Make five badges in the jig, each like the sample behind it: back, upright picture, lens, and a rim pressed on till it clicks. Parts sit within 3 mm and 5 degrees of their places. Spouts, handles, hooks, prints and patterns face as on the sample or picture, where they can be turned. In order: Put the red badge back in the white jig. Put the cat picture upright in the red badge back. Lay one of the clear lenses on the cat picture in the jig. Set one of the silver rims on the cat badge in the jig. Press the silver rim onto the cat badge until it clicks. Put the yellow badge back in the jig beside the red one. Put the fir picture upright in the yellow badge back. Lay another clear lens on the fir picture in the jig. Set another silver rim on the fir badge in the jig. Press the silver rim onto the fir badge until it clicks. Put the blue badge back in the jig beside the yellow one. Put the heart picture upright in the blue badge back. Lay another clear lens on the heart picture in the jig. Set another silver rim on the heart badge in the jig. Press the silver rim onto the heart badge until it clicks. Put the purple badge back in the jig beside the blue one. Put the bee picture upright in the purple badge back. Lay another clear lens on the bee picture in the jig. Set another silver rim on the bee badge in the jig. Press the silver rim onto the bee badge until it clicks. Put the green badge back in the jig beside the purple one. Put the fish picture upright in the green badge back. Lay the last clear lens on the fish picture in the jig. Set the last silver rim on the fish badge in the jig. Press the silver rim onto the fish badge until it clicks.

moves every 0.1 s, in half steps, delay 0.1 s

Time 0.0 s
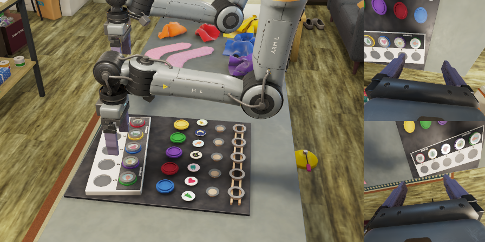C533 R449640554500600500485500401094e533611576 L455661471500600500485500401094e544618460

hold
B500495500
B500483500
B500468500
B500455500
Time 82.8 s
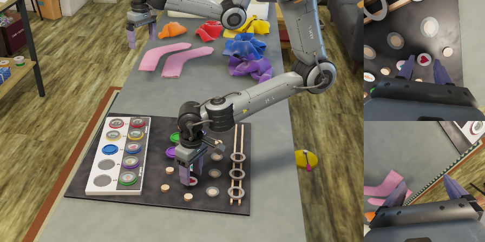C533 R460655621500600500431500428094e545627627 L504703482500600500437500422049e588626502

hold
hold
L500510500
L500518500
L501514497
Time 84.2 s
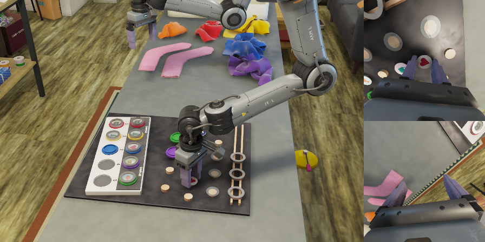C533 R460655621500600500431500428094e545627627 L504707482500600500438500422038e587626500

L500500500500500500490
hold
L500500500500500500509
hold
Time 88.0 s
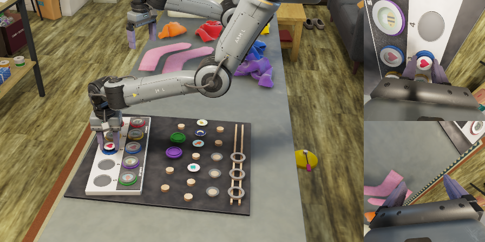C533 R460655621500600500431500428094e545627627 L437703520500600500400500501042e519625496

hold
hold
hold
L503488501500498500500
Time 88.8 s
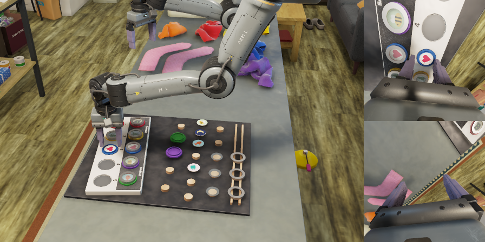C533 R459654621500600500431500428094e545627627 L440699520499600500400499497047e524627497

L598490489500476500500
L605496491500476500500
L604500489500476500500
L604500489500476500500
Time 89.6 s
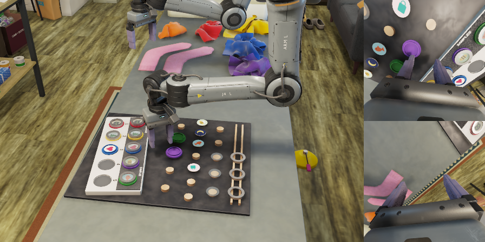C533 R460655621500600500431500428094e545627627 L483696516500600500408500461050e568632495

L602500488500476500500
L602502490500476500500
L602506488499476498500
L596512490499478498500
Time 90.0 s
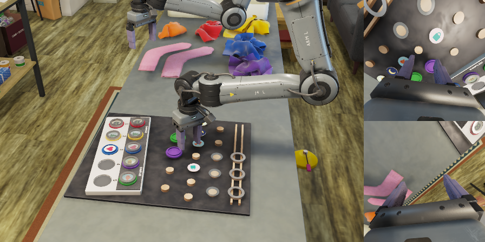C533 R460655621500600500431500428094e545627627 L505696513500600500416500445050e589625485

L584518492500478500500
L559524492500482500500e529468454
L532528495500488500500
L513522502500494500500
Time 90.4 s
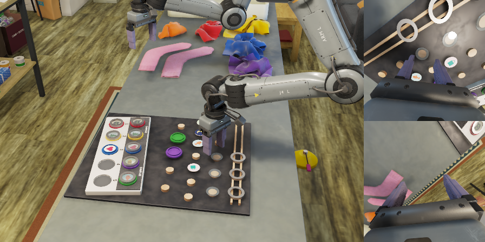C533 R460655621500600500431500428094e545627627 L523700511500600500427500432050e599616472

L504514499500498500500
hold
hold
hold
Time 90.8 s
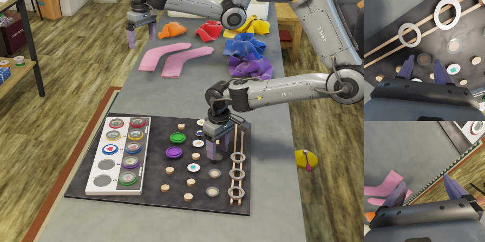C533 R460655621500600500431500428094e545627627 L525703511500600500429500430050e599615471

hold
L500510500
L500520500
L500518500
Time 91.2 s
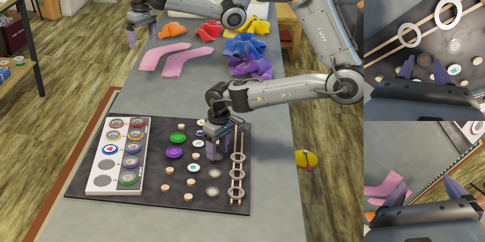C533 R460655621500600500431500428094e545627627 L525705511500600500428500430050e599615471

L500510500
hold
hold
L500500500500500500486
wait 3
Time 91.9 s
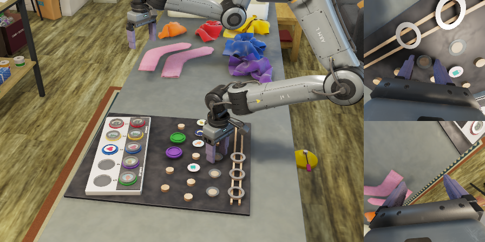C533 R460655621500600500431500428094e545627627 L525707511500600500428500430050e598616471

hold
hold
L500500500500500500497
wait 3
L500488500
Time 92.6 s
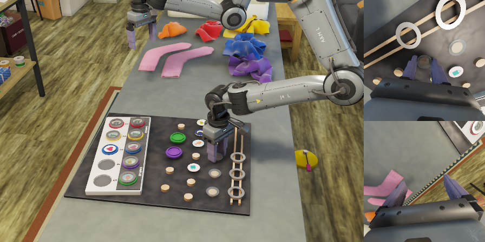C533 R460655621500600500431500428094e545627627 L525707511500600500428500430037e598616471

L496474499
L477462502
L453458506
L425466509
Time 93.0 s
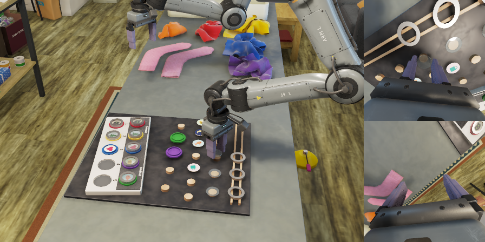C533 R460655621500600500431500428094e545627627 L523702511500600500428500430037e599616473

L404478510
L396488511
L394496511
L393500510
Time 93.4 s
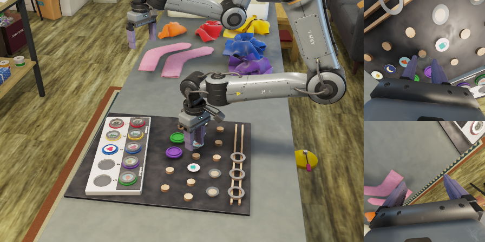C533 R460655621500600500431500428094e545627627 L504696513500600500428500430037e588625487

L393498510
L396498511
L396500511
L395500509
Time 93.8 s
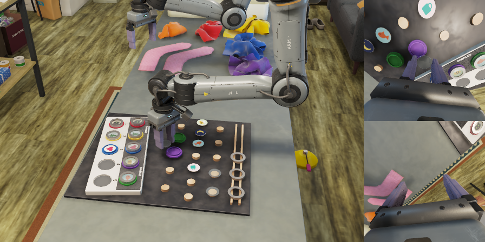C533 R460655621500600500431500428094e545627627 L480696516500600500428500430037e567632495

L393500510
L394500511
L396502511
L403508508
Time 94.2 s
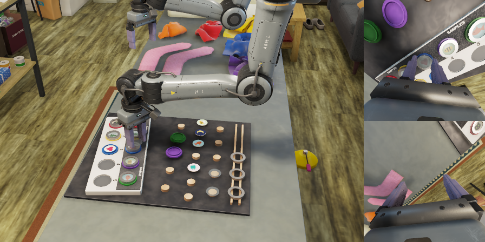C533 R460655621500600500431500428094e545627627 L457696518500600500428500430037e544632499

L414516509
L441524506
L465526504
L487522500
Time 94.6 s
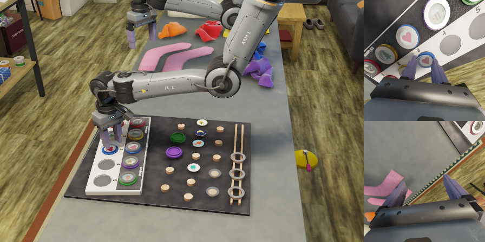C533 R459654621500600500431500428094e545627627 L438700520500600500428500430037e525627500

L497514499
L500508500
hold
hold
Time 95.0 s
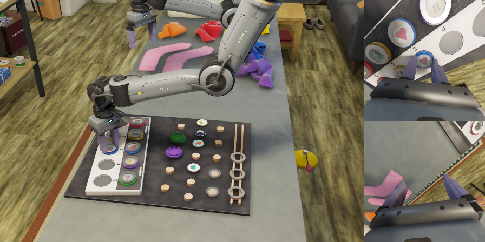C533 R460655621500600500431500428094e545627627 L437703520500600500428500430037e522626500

hold
L502500499500500500510
hold
hold
hold
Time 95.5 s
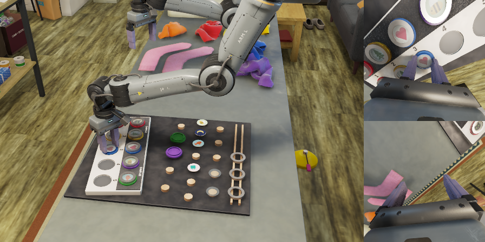C533 R460655621500600500431500428094e545627627 L437703520500600500428500430037e522626500

hold
hold
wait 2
L502488499
L508476499500500500511
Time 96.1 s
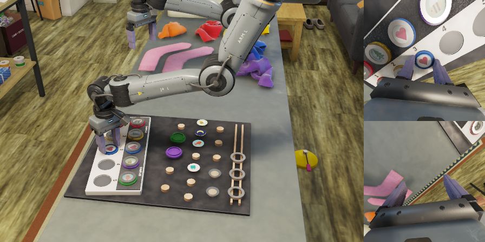C533 R460655621500600500431500428094e545627627 L437703520500600500428500430047e522626500

L531472498
L559474494
L586482491
L602490488
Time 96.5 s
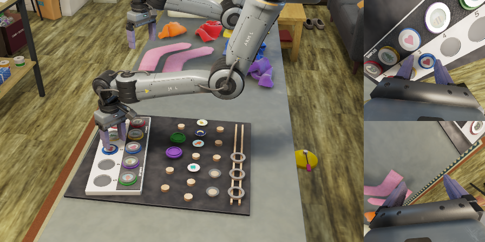C533 R459655621500600500431500428094e545627627 L444697519500600500428500430058e531629500

L610498487
L611500489
L609502490
L608502488
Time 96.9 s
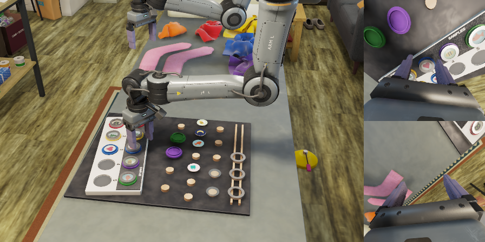C533 R460655621500600500431500428094e545627627 L467696517500600500428500430058e554633497

L610500487
L610500487
L608502488
L608502488
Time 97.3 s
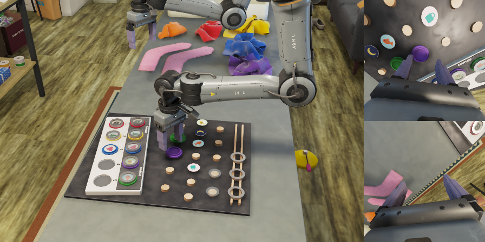C533 R460655621500600500431500428094e545627627 L491696514500600500428500430058e577629491

L606500489
L609500490
L608502488
L606504489
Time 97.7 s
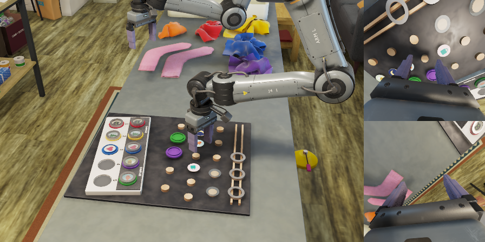C533 R460655621500600500431500428094e545627627 L515696512500600500428500430058e596620480

L600508489
L590512490
L565520492e502464446
L539524497e501484478
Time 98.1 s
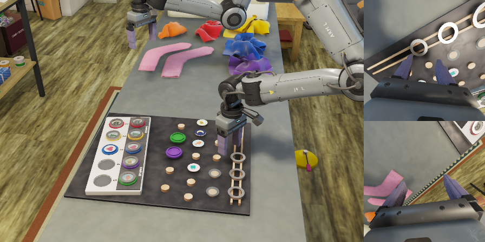C533 R460655621500600500431500428094e545627627 L537698509500600500428500430058e603606459

L518522502e498498494
L504514499e497504499
Le499502503
L500502500
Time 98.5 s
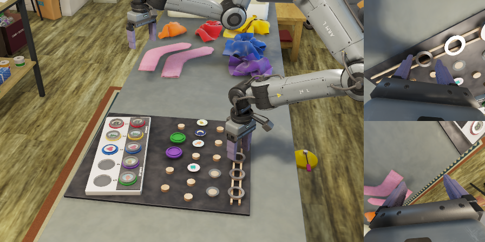C533 R460655621500600500431500428094e545627627 L542702509500600500428500430058e602605456

hold
hold
L500510500
L500520500
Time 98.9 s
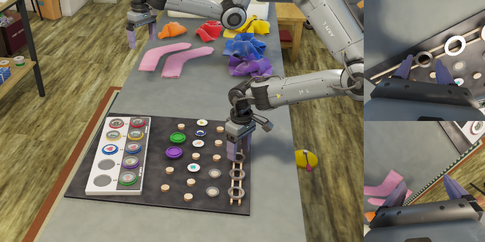C533 R460655621500600500431500428094e545627627 L542702509500600500428500430058e602605456

L501518502
L500510500
L500504500
hold
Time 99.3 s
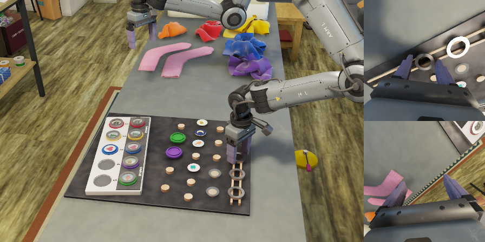C533 R460655621500600500431500428094e545627627 L542706509500600500428500430058e602606457

hold
L500500500500500500479
hold
hold
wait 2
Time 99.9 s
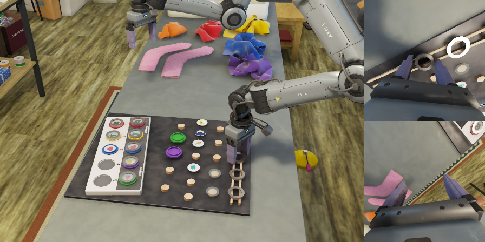C533 R460655621500600500431500428094e545627627 L542706509500600500428500430057e601606457

hold
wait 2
L498488501
L494474500
L475464500
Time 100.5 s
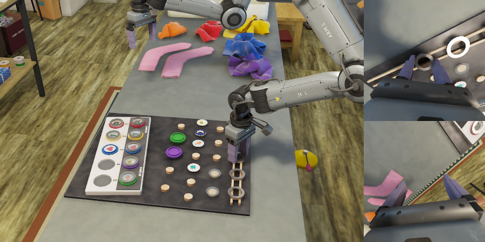C533 R460655621500600500431500428094e545627627 L542705509500600500428500430047e602606457

L449462505
L419470511
L398480512
L392490512
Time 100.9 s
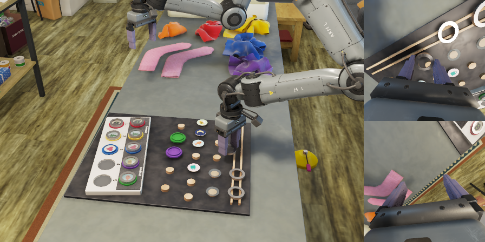C533 R460655621500600500431500428094e545627627 L531697510500600500428500430047e603610466

L390496513
L389500511
L389500511
L390500513
